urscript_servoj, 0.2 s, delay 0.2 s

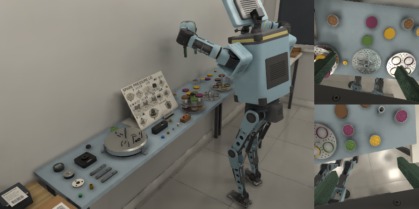R joints 120 66 -90 122 102 -97 40, 376 -306 305, 8 1 -100, 29 -96 1, 110. L joints 132 37 -108 94 -66 90 -119, 473 199 337, 0 0 -100, 14 -99 0, 110. Torso joints 503. Base. Camera -1087 1567 895, 76 -49 -43, -57 -82 -7
servoj([2.0990, 1.1550, -1.5762, 2.1245, 1.7858, -1.6999, 0.6924]) # right
rq_move(0) # right
servoj([2.3064, 0.6421, -1.8905, 1.6391, -1.1463, 1.5692, -2.0701]) # left
rq_move(0) # left
set_torso([0.503])
set_base([0.000, 0.000, 0.0000])

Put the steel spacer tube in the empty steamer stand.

servoj([2.1029, 1.1552, -1.5740, 2.1348, 1.7895, -1.7021, 0.7026]) # right
servoj([2.3109, 0.6523, -1.8901, 1.6532, -1.1466, 1.5685, -2.0657]) # left
set_base([0.057, -0.038, -0.0287])
